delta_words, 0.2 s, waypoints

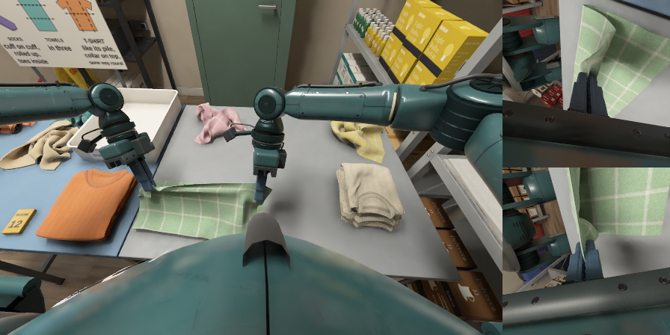R 19 418 255, -11 87 -47, 1 48 88, 2. L -253 420 283, 30 82 -49, 13 47 87, 2. Base. Head 3 51. Camera 1349, 0 78 63, 100 0 0

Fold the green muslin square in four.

R right 2 down 19 away 20 tipnear 2 tipleft 1 close 1 L down 20 away 20 tipnear 3 cw 1 tipleft 1 close 1 B500500500
